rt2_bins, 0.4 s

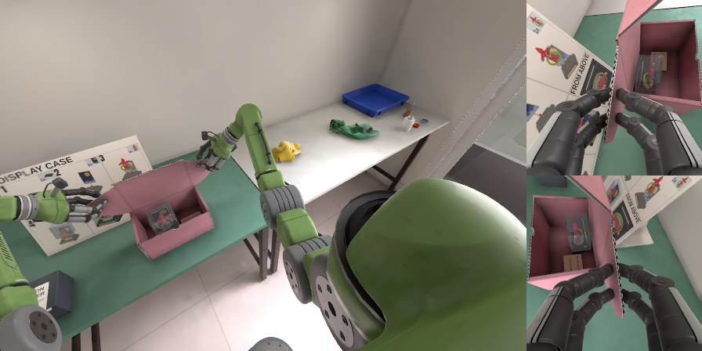R 696 -218 204, 35 61 -71, 93 -27 22, 0, tips 18 -7 146, 18 8 146, -18 8 146, -18 -7 146. L 721 120 203, 26 -66 -71, -96 -14 -23, 0, tips 18 8 146, 18 -6 146, -18 -6 147, -18 8 147. Base. Head -37 45. Camera 101 -49 725, 56 -42 -71, -60 -80 0

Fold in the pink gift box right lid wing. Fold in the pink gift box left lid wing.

0 116 130 128 128 132 84 255 128 128 128 128 128 128 128 128 128 128 128 128 116 127 128 128 134 171 254 128 128 128 128 128 128 128 128 128 128 128 128 128 128 128 128 128
